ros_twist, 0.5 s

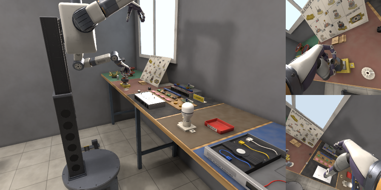R 449 46 1373, 0 0 -100, 100 0 0, 96, tips 15 -12 123, 21 106 124, 4 106 125, -13 107 122, -28 104 102. L 432 304 910, 0 1 -100, -92 -39 0, 4, tips 10 -32 107, 28 -59 109, 6 -44 70, -10 -41 62, -21 -41 55. Camera -47 -1209 1237, 38 87 -31, 91 -40 -3

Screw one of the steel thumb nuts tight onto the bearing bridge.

right_twist: {linear: {x: 0.000, y: 0.000, z: 0.000}, angular: {x: 0.00, y: 0.00, z: 0.00}}
right_gripper: {position: 0.096}
right_thumb: {thumb_x: 0.000, thumb_y: 0.000, thumb_z: 0.000}
right_index: {index_x: 0.000, index_y: 0.000, index_z: 0.000}
right_middle: {middle_x: 0.000, middle_y: 0.000, middle_z: 0.000}
right_ring: {ring_x: 0.000, ring_y: 0.000, ring_z: 0.000}
right_little: {little_x: 0.000, little_y: 0.000, little_z: 0.000}
left_twist: {linear: {x: 0.000, y: 0.000, z: 0.000}, angular: {x: 0.00, y: 0.00, z: 0.00}}
left_gripper: {position: 0.013}
left_thumb: {thumb_x: 0.024, thumb_y: 0.013, thumb_z: 0.001}
left_index: {index_x: -0.018, index_y: -0.017, index_z: 0.001}
left_middle: {middle_x: 0.000, middle_y: 0.000, middle_z: 0.000}
left_ring: {ring_x: 0.000, ring_y: 0.000, ring_z: 0.000}
left_little: {little_x: 0.000, little_y: 0.000, little_z: 0.000}
